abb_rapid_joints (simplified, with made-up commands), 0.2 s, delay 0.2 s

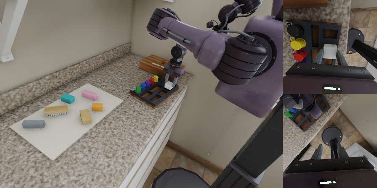R joints 151 31 -110 142 -55 42 -131, 267 -81 291, 0 0 -100, -39 -92 0, 48. L joints 93 -3 -111 81 -70 7 95, 439 -74 65, 0 0 -100, -98 -19 0, 43. Torso joints 864. Base. Camera -37 670 577, 56 -59 -59, -65 -75 13
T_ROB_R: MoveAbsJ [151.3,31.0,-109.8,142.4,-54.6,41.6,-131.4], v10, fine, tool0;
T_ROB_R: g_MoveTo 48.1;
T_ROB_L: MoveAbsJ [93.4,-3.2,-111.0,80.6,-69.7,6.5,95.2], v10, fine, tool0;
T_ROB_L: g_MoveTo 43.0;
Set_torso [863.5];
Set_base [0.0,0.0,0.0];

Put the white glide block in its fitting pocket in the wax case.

T_ROB_L: MoveAbsJ [93.4,-2.8,-111.1,80.8,-69.6,6.5,94.9], v10, fine, tool0;
T_ROB_L: g_MoveTo 33.4;
